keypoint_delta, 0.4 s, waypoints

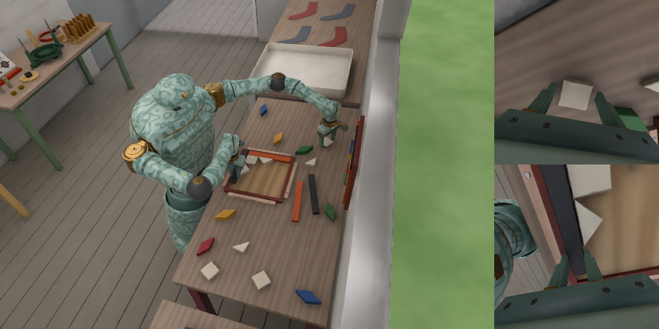R -167 1204 1038, 0 100 0, 95 0 -30, 28. L 298 1216 1234, 0 100 0, -80 0 -60, 73. Base. Camera 1242, -7 74 67, 100 9 0

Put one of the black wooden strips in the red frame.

R500505500508501497492501503 L500502501 B500500500
